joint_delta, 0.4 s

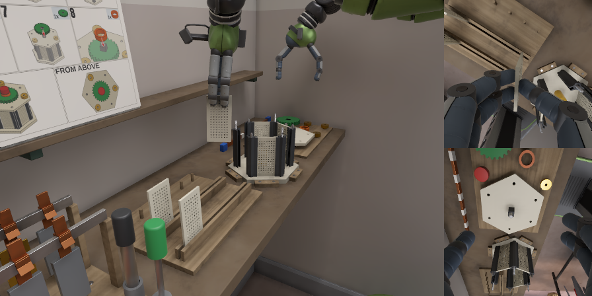R joints 0 -1 99 22 -63 164, 514 -157 202, -6 20 -98, -96 -28 0, 100, tips 0 -59 145, 12 58 147, -12 57 146. L joints 13 1 101 31 -85 109, 503 274 215, 3 13 -99, 52 -85 -9, 0, tips 0 8 145, 12 -9 146, -12 -8 147. Torso joints 842. Base. Camera 134 777 351, 55 -75 -36, -81 -58 -3

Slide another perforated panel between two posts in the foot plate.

R500500500500500500501t500501500i500501500m500501500 L402560459560253190500t500491496i500506497m500509497 B500500500
